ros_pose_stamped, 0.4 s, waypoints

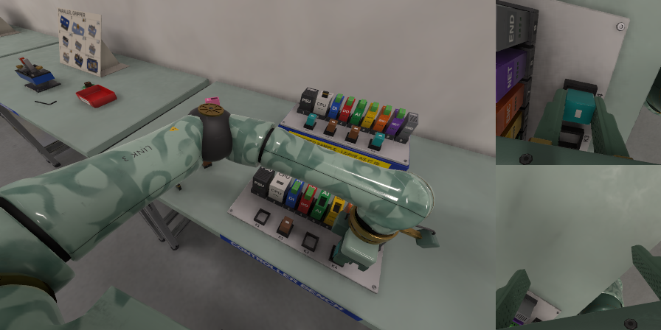R 451 -469 251, 0 0 -100, -70 -71 0, 110. L 382 -98 38, 1 1 -100, -99 16 0, 27. Base. Head 22 47. Camera 156 30 481, 64 26 -73, 37 -93 0
right_pose: {position: {x: 0.4511, y: -0.4687, z: 0.2511}, orientation: {x: -0.924, y: 0.381, z: 0.001, w: 0.002}}
right_gripper: {position: 0.1100}
left_pose: {position: {x: 0.3823, y: -0.0984, z: 0.0382}, orientation: {x: -0.647, y: 0.762, z: 0.003, w: 0.007}}
left_gripper: {position: 0.0268}
base: {forward: 0.0000, left: 0.0000, turn_left: 0.000}
head: {pan: 0.381, tilt: 0.813}

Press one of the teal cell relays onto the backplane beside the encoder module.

right_pose: {position: {x: 0.4521, y: -0.4692, z: 0.2507}, orientation: {x: -0.924, y: 0.381, z: 0.001, w: 0.002}}
left_pose: {position: {x: 0.3827, y: -0.0987, z: 0.0347}, orientation: {x: -0.647, y: 0.762, z: 0.003, w: 0.007}}
left_gripper: {position: 0.0171}
base: {forward: -0.0002, left: 0.0000, turn_left: 0.000}
